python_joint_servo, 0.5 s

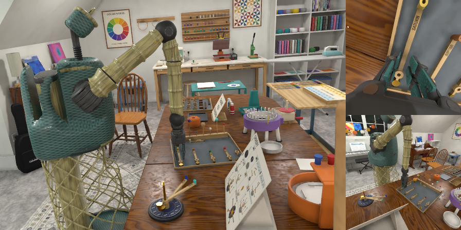R joints 127 -5 1 128 -38 3 -35, 529 -194 796, 0 -1 -100, 98 -20 0, 26. Torso joints 678. Base. Camera 132 -1646 1560, 24 92 -32, 96 -27 -8
arm.servo_j([2.209, -0.086, 0.018, 2.243, -0.671, 0.048, -0.615])
arm.gripper.move(0.026)
torso.move(0.678)
base.move(0.000, 0.000, 0.000)

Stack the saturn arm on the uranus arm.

arm.servo_j([2.190, -0.098, 0.009, 2.238, -0.667, 0.075, -0.614])
